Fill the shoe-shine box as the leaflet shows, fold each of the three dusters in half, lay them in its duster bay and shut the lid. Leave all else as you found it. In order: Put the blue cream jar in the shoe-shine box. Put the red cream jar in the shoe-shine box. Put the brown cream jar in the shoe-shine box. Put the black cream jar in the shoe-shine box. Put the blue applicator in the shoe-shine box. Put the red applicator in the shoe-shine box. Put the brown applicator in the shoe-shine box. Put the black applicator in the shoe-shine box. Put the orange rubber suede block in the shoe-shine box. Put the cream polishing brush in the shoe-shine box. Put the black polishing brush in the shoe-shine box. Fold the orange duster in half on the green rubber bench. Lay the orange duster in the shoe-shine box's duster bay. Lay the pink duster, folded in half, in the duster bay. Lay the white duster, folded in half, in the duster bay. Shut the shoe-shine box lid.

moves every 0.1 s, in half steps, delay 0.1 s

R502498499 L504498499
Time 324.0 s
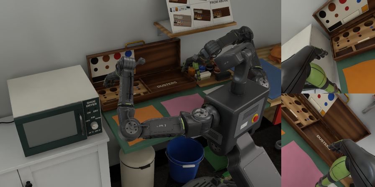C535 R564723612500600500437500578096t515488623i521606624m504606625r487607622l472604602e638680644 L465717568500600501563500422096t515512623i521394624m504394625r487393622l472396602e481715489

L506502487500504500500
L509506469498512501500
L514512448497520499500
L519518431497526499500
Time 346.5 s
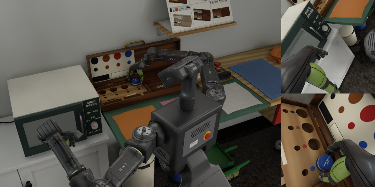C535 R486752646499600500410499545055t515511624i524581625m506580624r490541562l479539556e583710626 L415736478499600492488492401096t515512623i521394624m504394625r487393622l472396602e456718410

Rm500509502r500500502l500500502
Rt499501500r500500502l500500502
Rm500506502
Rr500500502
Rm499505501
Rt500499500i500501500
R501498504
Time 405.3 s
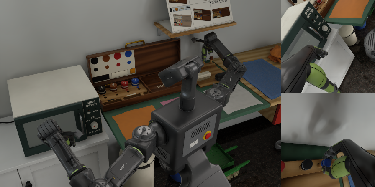C535 R601746706500600501515499599016t514530625i525559626m506562625r490540559l479540553e625719613 L416736478499600492488491401096t515512623i521394624m504394625r487393622l472396602e456718410

R499484492510500498500
R498484490512500498500t503515496m500493498r499501499l500501499
R496486489514500497500
R498486488515500499500t503516496i498491497r500502499
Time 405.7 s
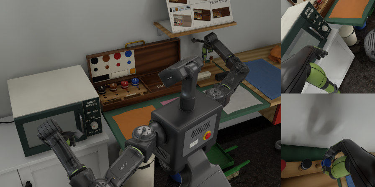C535 R601743704501599510515490598016t514530625i524559626m507562625r490541557l478542551e630719610 L416736478499600492488491401096t515512623i521394624m504394625r487393622l472396602e456718410

R498486488515498499500m499493497
R497486486515498499500
R496484484516498498500t502516495i498490497
R497480480520496497500
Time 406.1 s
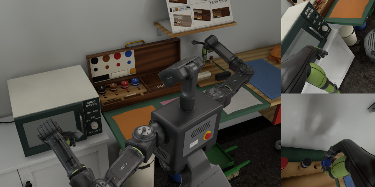C535 R601740702502598520514480597016t514530625i524559626m506562625r490542556l478542551e634719606 L416736478499600492488492401096t515512623i521394624m504394625r487393622l472396602e456718410

R494476472524494495500
R480478458518492497500
R460484447510488498500
R444490436502484499500
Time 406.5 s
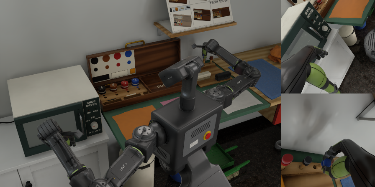C535 R596736693503594535507465593016t514530625i524559626m506562625r490542556l478542551e642719598 L416736478499600492488492401096t515512623i521394624m504394625r487393622l472396602e456718410

R433494429496482501500
R430496428492482501500
R430496428491482499500
R428496429492482501500
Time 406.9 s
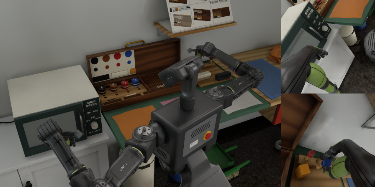C535 R582735677499595532495468594016t514530625i524559626m506562625r490542556l478542551e644719596 L416736478499600492488492401096t515512623i521394624m504394625r487393622l472396602e456718410

R426496430492482501500
R421496438493482498500
R414498447493482498500
R409498453493482498500
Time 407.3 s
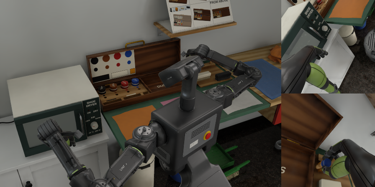C535 R565734663496596528482472594016t514530625i524559626m506562625r490542556l478542551e640719601 L416736478499600492488492401096t515512623i521394624m504394625r487393622l472396602e456718410

R408500456493482498500e454492543 Le501500502
R407498458494482500500e448488543
R406498456496480500500e444488543
R408500456495480498500e435488544
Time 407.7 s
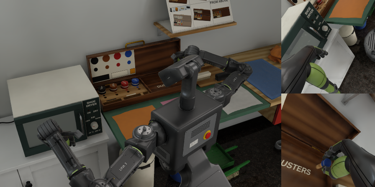C535 R548734655493597523471476593016t514530625i524559626m506562625r490542556l478542551e632718608 L416736478499600492488492401096t515512623i521394624m504394625r487393622l472396602e456718410

R408498456495482498500e431488543
R407498458493482498500e428486540
R407500458493482498500e424486537 Le503494501
R412498459493482498500
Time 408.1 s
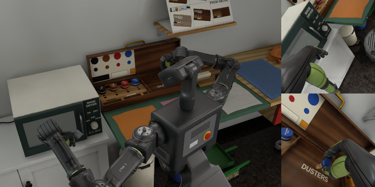C535 R526734644492598517456481588016t514530625i524559626m506562625r490542556l478542551e613714620 L416736478499600492488492401096t515512623i521394624m504394625r487393622l472396602e455719411

R414500460493482498500
R420502468492482497500
R428504478492482495500
R432506485489482493500
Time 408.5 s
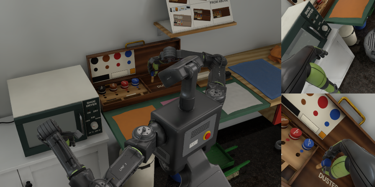C535 R510734637493599512446486583016t514530625i524559626m506562625r490542556l478542551e601713624 L415736478499600492488492401096t515512623i521394624m504394625r487393622l472396602e456718410

R436508488488482492500
R438508489489482493500
R443508490491482493500
R459516492492488495500
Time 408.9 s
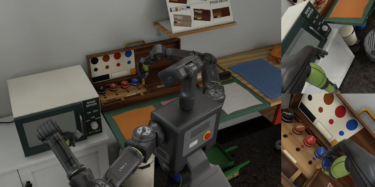C535 R496736634498600503435497575016t514530625i524559626m506562625r490542556l478542551e587712626 L415736478499600492488492401096t515512623i521394624m504394625r487393622l472396602e456718410

R477522496495494498500
R493522498
R500516500
R503508501
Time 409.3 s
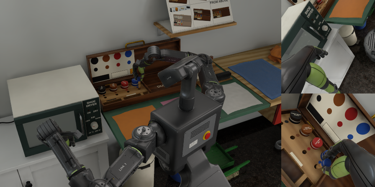C535 R491740633500600500431501573016t514530625i524559626m506562625r490542556l478542551e581713626 L415736478499600492488492401096t515512623i521394624m504394625r487393622l472396602e456718410

hold
Ri497489496
hold
hold
hold
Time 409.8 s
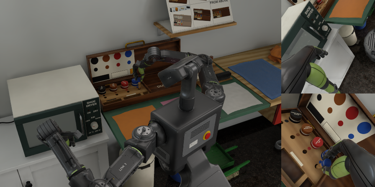C535 R491741633500600500431500573016t514530625i524559626m506562625r490542556l478542551e582713626 L415736478499600492488492401096t515512623i521394624m504394625r487393622l472396602e456718410

hold
R503498501
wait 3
R501500502
R497502503
R496506501
R498508501
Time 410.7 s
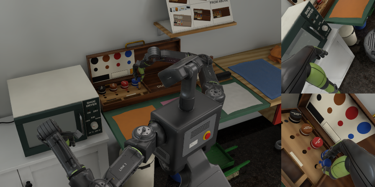C535 R491741633500600500431500573016t514530625i524559626m506562625r490542556l478542551e581714626 L415736478499600492488492401096t515512623i521394624m504394625r487393622l472396602e456718410

R502508499
R503508501
R503508501
R503506501
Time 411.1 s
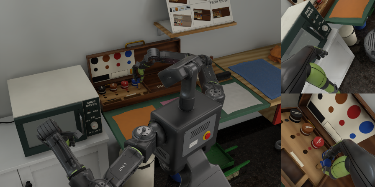C535 R490743633500600500431500573016t514530625i524559626m506562625r490542556l478542551e581715627 L415736478499600492488492401096t515512623i521394624m504394625r487393622l472396602e456718410

R503506501
R503508501
R503508501
R501508502
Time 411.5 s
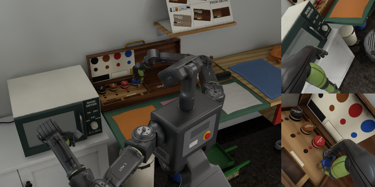C535 R491745633500600500431500573016t514530625i524559626m506562625r490542556l478542551e582715627 L415736478499600492488492401096t515512623i521394624m504394625r487393622l472396602e456718410

R501508502
R503508501
R503504501
hold
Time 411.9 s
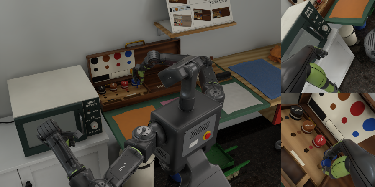C535 R491747633500600500431500573016t514530625i524559626m506562625r490542556l478542551e582716627 L415736478499600492488492401096t515512623i521394624m504394625r487393622l472396602e456718410

hold
R502500499t502509498i499494498m500496498
Rt500501500i500499500m500499500
Rt500498500i500502500m500502500
Rt500496500i500504500m500504500
